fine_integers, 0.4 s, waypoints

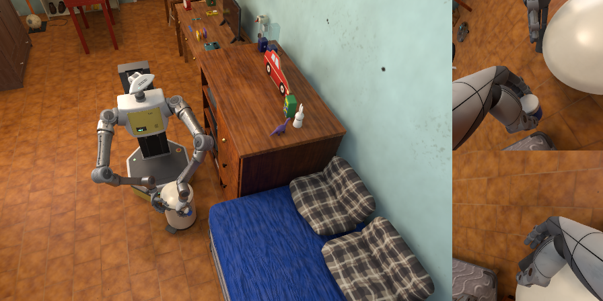R 541 -14 368, 64 65 -42, 2 -55 -83, 59, tips 12 13 134, 25 88 136, 6 89 135, -11 89 131. L 638 137 413, 15 45 -88, -8 89 45, 38, tips 14 -21 134, 25 -76 135, 7 -76 135, -11 -70 131. Camera 1747 93 2315, -63 19 -76, 29 96 0
54129,-1376,36842,-20475,3820,-7513,5908,1248,1322,13369,2472,8827,13557,639,8873,13533,-1125,8925,13134,63837,13740,41296,-599,28940,6928,3827,1376,-2139,13428,2548,-7603,13545,668,-7569,13539,-1101,-7025,13140

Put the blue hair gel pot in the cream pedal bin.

54730,-382,40549,-20718,3308,-7335,5912,1229,1303,13368,2470,8838,13558,639,8873,13536,-1128,8913,13132,63833,13730,41299,-598,28939,6930,2337,1378,-3625,13187,2441,-6732,13358,627,-7140,13425,-1106,-7110,13145
